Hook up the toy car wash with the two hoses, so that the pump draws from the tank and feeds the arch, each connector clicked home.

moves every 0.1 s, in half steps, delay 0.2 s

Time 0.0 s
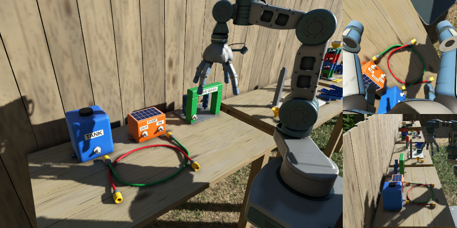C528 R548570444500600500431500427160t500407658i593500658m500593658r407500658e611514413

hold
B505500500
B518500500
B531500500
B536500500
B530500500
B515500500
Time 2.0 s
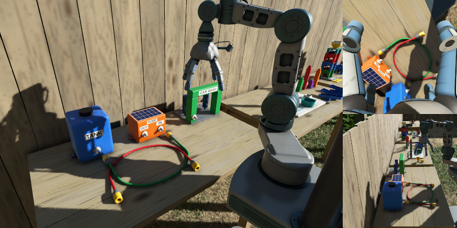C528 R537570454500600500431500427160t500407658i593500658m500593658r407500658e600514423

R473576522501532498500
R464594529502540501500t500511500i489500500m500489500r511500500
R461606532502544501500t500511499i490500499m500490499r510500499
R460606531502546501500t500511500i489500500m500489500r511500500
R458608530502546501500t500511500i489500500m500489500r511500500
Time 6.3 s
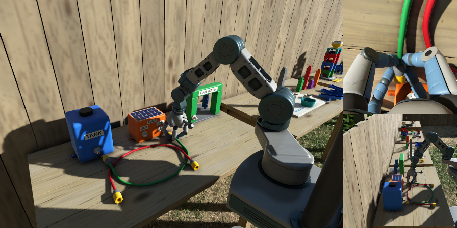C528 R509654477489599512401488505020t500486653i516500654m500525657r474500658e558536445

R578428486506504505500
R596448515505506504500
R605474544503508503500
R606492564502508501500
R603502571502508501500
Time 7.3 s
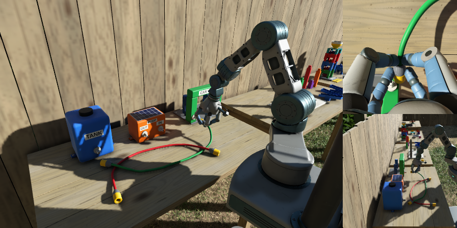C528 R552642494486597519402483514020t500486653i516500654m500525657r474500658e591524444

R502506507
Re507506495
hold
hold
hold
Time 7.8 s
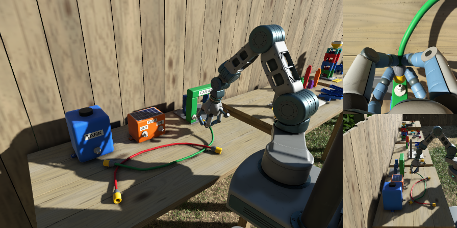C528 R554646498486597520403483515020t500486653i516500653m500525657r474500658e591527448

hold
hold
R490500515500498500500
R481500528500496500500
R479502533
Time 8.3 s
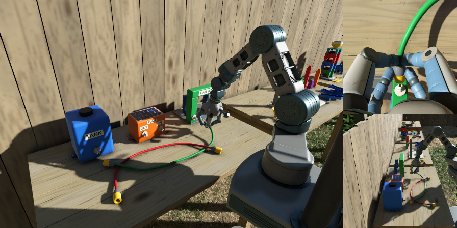C528 R554646499486597520403483515020t500486653i515500653m500525657r474500658e592528448

R481502528502498501500
R483500525502498501500
R483498522
R485498524
R486500522
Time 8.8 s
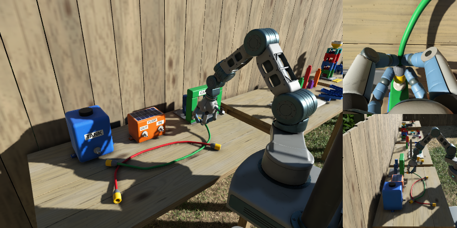C528 R549646506485597520402483512020t500486653i515500653m500525657r474500658e588531453

R485498524
R482500527
R481498528
R477500536
hold
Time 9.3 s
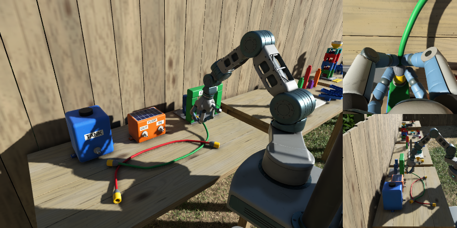C528 R546646510486597518402484512020t500486653i515500653m500525657r474500657e586533456

R482500530
hold
hold
R491500516
R499500504
R504500498
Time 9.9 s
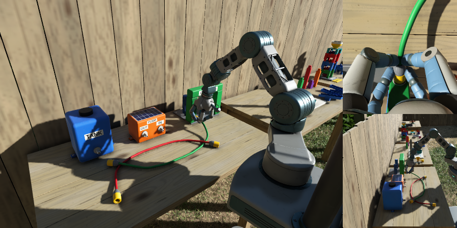C528 R546646511487597518402484513020t500486653i515500653m500525657r474500657e585534457

R505500494
R505500494
hold
hold
R504500495t500523484i463500470m500452463r550500462
R504498495t500505495i484500489m500473484r529500483
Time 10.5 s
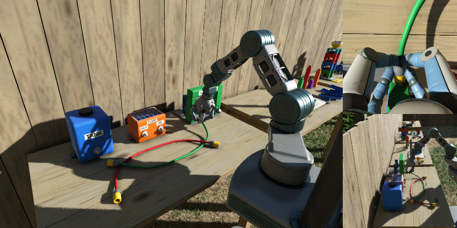C528 R546646510485597520402482512020t500486653i515500653m500525657r474500658e586532455

R504496495t500482503i514500502m500503498r498500497
Rt500474504i525500504m500515500r486500500
R503496497t500473504i526500504m500517500r485500500
Rt500486502m500516501r486500501
Rt500496500i507500501m500506500r495500500
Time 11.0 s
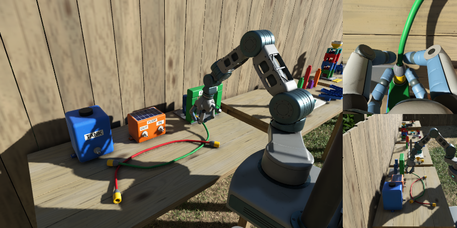C528 R546646510486597520402483512038t500472656i525500655m500529657r470500657e586532455

Rt500501500i500500501m500501500
R503496497t500497500i502500500m500502500r497500500
R509476487498504499500t500497500r497500500
R518454473498512499500
R528432456496524499500
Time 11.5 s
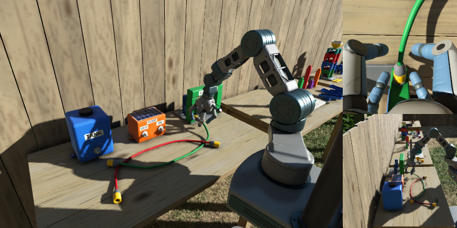C528 R546645510485597520402483512066t500458658i542500658m500543657r458500657e587532455

R532420443494538498500
R526434443496556499500
R514458448497568497500
R504482459497572497500
R498496466498574499500
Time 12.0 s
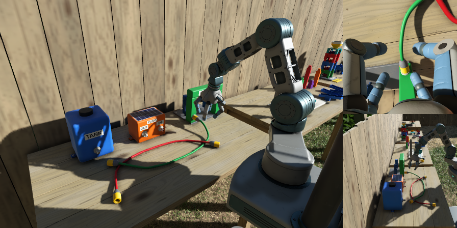C528 R553628498492598521410484540070t500455657i545500658m500544657r455500657e594521440

R496504468498576499500
R495504469500574500500
R497504470500574500500
R498502472500574500500e480506501
R497504470500574500500
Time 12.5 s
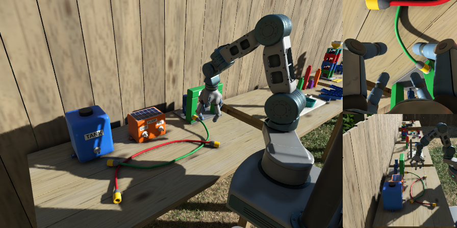C528 R554626488507598520456485589070t500455657i545500658m500545657r455500657e589518435

R497502470500574500500
R497504470498574499500
R497504470500574500500
R499504470500574500500
R501506469500574500500
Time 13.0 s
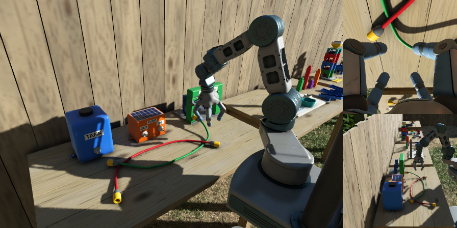C528 R554627480518598511523485596070t500455657i545500658m500545657r455500657e584519436

R499520465499570502500
R502532462499566502500
R505538464500550500500
R504538471500530500500
R503524484500514500500
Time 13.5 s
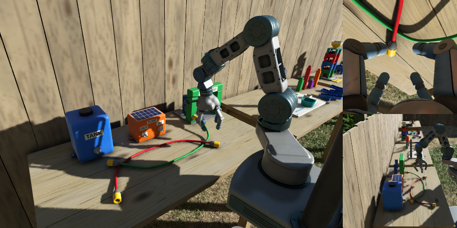C528 R553630472521598499574485566070t500455657i545500658m500545657r455500657e580520437

R501508496
hold
hold
R510518498500500503500t500505500i495500500m500495500r505500500
R518540495502502507500
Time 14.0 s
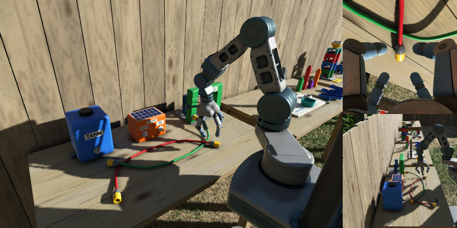C528 R554637467520598495586485550070t500455657i545500658m500545657r455500657e578520438

R521558494502502507500t500505500i495500500r505500500
R521564494502502507500t500501500i499500500m500499500r501500500e493524526
R514556496t500508498i487500497m500488497r512500497
R506540500t500502500i497500500m500497500r503500500
R490522502t500509497i486500496m500487496r513500496
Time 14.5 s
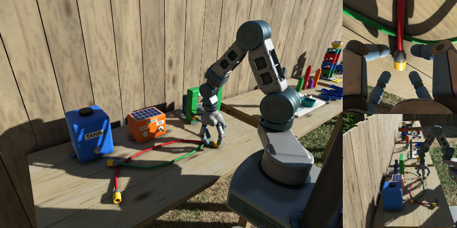C528 R559650466516599495587488548060t500460657i540500658m500540657r460500657e577524442

R483510504t500498501i503500501m500503501r497500501
R482502505i504500501
R482500505
R489500504i506500501
Ri505500501
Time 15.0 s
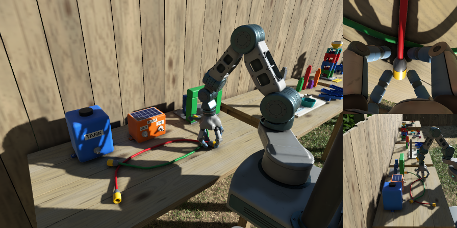C528 R556654466515599495587489548051t500464657i532500656m500534656r466500656e573527446

Ri505500501
Ri505500501
hold
Ri504500501
R499500502
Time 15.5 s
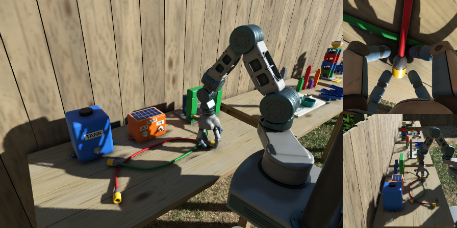C528 R555654467515599495587489548055t500463657i537500657m500537657r463500657e572527446

R499494502500502500500
R497486503500506500500
R492484503500510500500i503500501
R485490505500512500500
R482496505500512500500
R486500504500508500500
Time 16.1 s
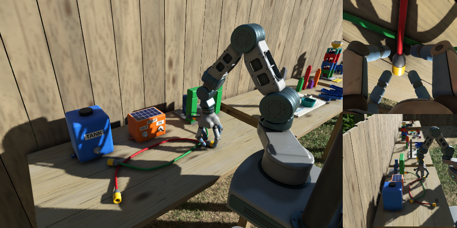C528 R554652467515599495588489546055t500463657i539500658m500537657r463500657e573526445

R493500502500504500500i499500500
Ri498500499
R500500500i497500499
hold
Rt500505500i496500500
Rt500515500i489500501
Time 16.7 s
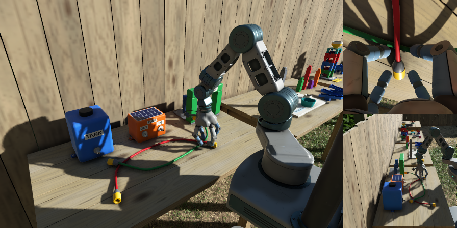C528 R551651468515599494591489539055t500463657i538500658m500537657r463500657e572527446

hold
Ri488500500
Ri491500499
hold
hold
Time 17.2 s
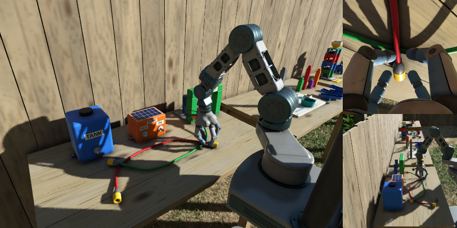C528 R551651468515599494591489539041t500477658i529500659m500537657r463500657e572527446

hold
hold
hold
Ri509500498
hold
Ri511500499
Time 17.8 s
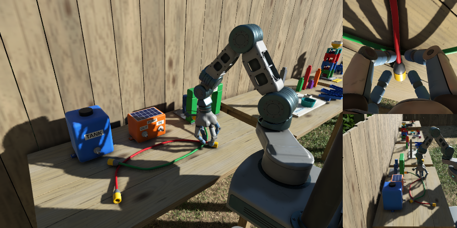C528 R551651468515599494591489539040t500478657i525500658m500537657r463500657e572527446

Ri514500500
Ri516500500
Ri515500500
hold
hold
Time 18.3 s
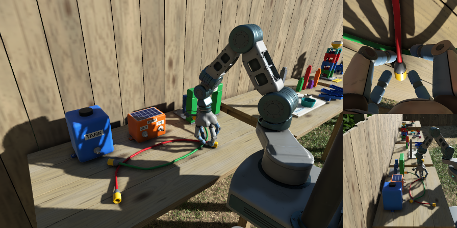C528 R551651468515599494591489539040t500478657i539500657m500537657r463500657e572527446

hold
R504506498500494500500
R507512495500490500500
R507514495500492500500
R504510498
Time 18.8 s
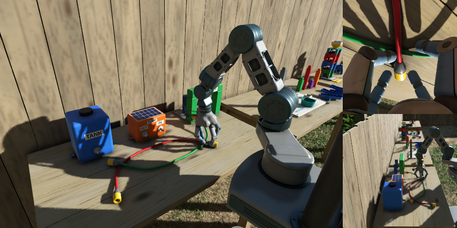C528 R551652468515599494591489540040t500478657i551500657m500537657r463500657e571527446

R500506500
Ri501500501
Ri502500501
Ri503500502
Ri504500502m500489501r511500501
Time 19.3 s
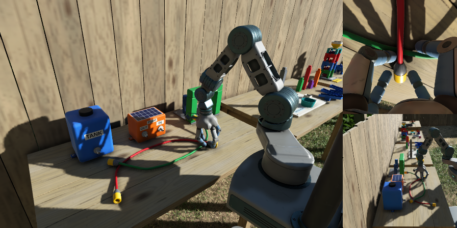C528 R552654467515599495589489543040t500478657i551500657m500537657r463500657e571528446

Ri505500502m500491502r509500502
Ri506500502m500491502r509500502
Ri507500501m500491501r509500501
Ri508500500m500491501r509500501
Ri508500499m500491501r509500501
Ri507500498m500491501r509500501
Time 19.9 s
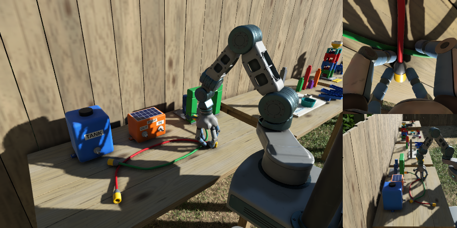C528 R552654467515599495589489543032t500478657i551500658m500529660r471500660e571527446

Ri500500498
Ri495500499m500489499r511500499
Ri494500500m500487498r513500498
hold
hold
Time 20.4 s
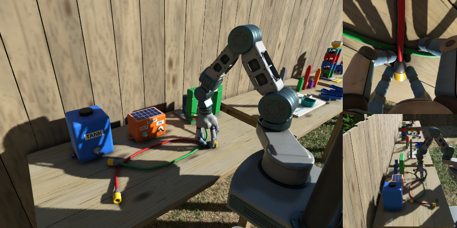C528 R552653467515599495589488544032t500478657i556500657m500529664r472500664e571527446

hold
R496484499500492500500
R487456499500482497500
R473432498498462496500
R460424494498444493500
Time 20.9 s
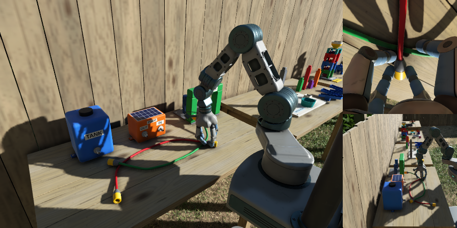C528 R552651467516599495588488546031t500478657i552500657m500528665r473500665e571527445

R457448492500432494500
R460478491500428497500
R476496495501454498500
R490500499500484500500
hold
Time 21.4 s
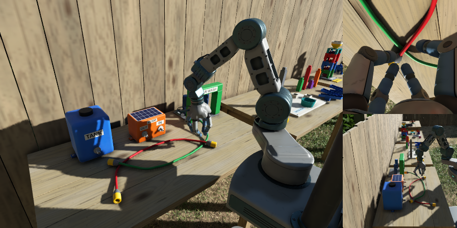C528 R542637466520598505550485585019t500478657i552500657m500516662r484500662e571522436

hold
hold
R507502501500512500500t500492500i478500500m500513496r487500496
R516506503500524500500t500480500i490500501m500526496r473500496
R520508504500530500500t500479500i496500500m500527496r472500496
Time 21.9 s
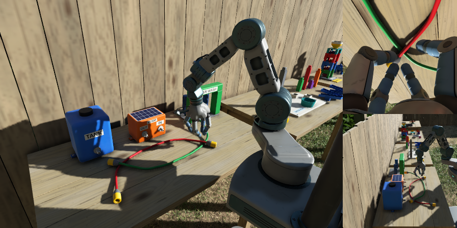C528 R542637466520598505549486586020t500478657i552500657m500516661r484500662e570522436

R520508504500532500500m500519498
R521508503500534500500r491500499
R521506503500532500500
R519506503500530500500
R516506503500526500500
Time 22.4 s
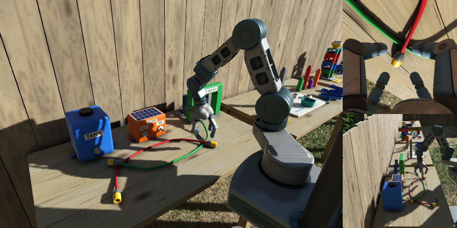C528 R546639467521598500569485571069t500456657i544500657m500543657r456500657e572522438

R510504501500514500500
R504502501500504500500
R500500500
hold
R501504498t500505500i495500500m500495500r505500500
R505528497502498504500
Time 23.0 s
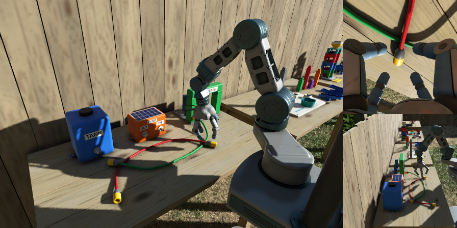C528 R550641467520598496581485557070t500455657i545500657m500544657r456500657e573522440

R508554494502496510500t500505500m500495500r505500500
R508562494501496508500t500503499i496500499m500496499r504500499
R504554495t500511497i484500496m500484496r516500496
R502532501502506501500t500504499i494500499m500494499r506500499
R500512503502512501500t500508498i487500496m500487496r513500496
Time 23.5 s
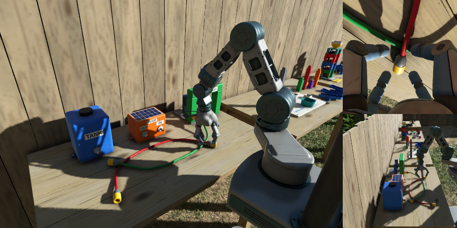C528 R551650466516599497580489559059t500461657i540500657m500539657r461500657e571525443

R502502504502516501500t500494502i508500502m500508502r492500502
R500502506500516500500t500493502i509500502
Rt500492503i512500504m500511503r489500503
Rt500492502i509500502m500505501r495500501
Ri502500501
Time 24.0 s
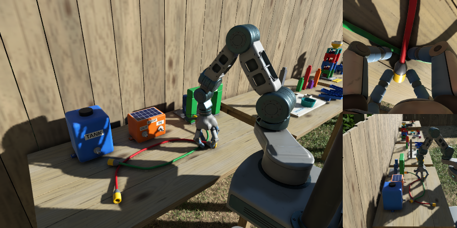C528 R551654466515599496585489551050t500466656i535500656m500534656r466500656e569527446

Rt500492502i498500499
Rm500499500
Rt500501502i493500499m500494500r506500500
R496504502t500510501i488500500m500488500r512500500
R494504500501502498500t500511500i488500500m500488500
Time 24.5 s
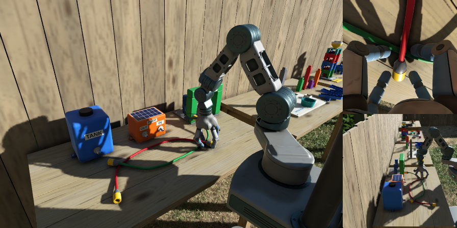C528 R552654467515599495586489550057t500463657i540500658m500539657r461500657e569527446

R497504503t500513500i488500500m500488500r512500500
Rt500498499i487500499m500495500r509500500
Ri486500499m500501499r499500499
Rt500510496i487500494m500486494r514500494
Rt500515496i483500491m500480492r519500491
